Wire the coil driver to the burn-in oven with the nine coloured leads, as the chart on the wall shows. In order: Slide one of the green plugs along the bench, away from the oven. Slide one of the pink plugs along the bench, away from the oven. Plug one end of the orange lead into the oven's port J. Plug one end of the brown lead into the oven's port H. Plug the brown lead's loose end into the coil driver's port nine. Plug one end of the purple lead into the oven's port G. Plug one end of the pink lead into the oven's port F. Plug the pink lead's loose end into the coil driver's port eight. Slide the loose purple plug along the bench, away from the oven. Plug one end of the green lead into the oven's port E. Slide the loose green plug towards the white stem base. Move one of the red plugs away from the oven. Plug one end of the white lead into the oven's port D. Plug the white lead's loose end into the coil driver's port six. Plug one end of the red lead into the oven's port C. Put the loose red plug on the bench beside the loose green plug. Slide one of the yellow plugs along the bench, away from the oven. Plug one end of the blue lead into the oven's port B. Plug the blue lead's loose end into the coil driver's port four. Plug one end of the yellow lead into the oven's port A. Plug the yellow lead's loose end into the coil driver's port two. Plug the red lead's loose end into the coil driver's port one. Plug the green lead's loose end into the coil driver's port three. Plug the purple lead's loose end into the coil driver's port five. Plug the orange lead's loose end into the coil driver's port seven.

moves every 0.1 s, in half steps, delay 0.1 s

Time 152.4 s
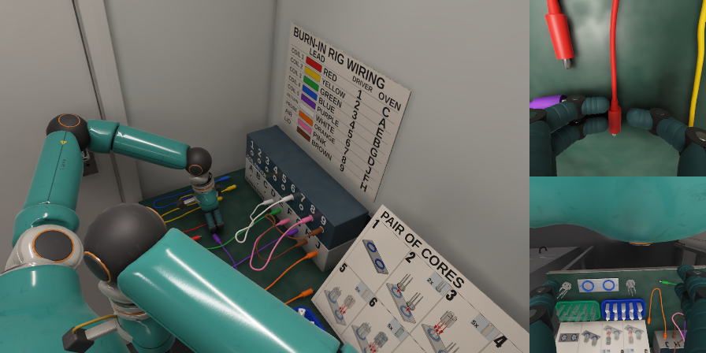C540 R471626309501600500447500585126t500425646i512574647m488574647e531583266 L471708444513599502459504591017t500518629i512484629m488484630e392628436

Lt500496500i500504501m500505500
L498506501
Lt500496500i500504501
Lt500497500i500504501m500505500
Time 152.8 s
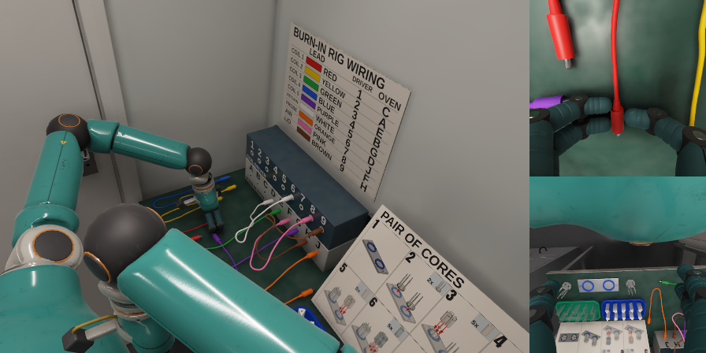C540 R471626309501600500447500585126t500425646i512574647m488574647e531583266 L471708444513599502459504591010t500514629i512487629m488487630e392628436

L501506502t500502500i500504501m500500501
L501508502t500499499i500501500m500502499
Lt500493496i500504498m500506496
L499506503t500487492i500507496m500511493
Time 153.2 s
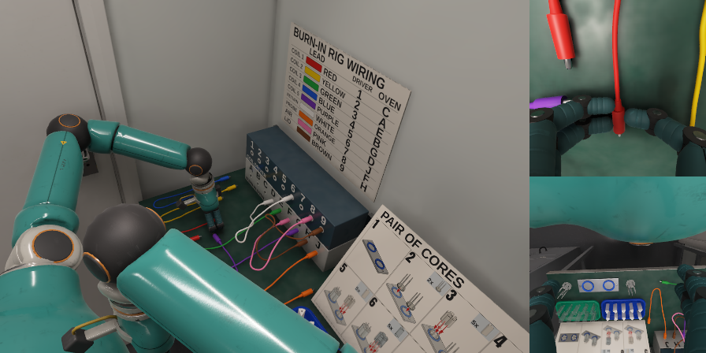C540 R471626309501600500447500585126t500425646i512574647m488574647e531583266 L471708444513599502459504591008t500514629i512489629m488489631e393628436

Lt500486492i500509496
L498506501t500487492i500511495m500512493
Lm500512494
Lt500487492
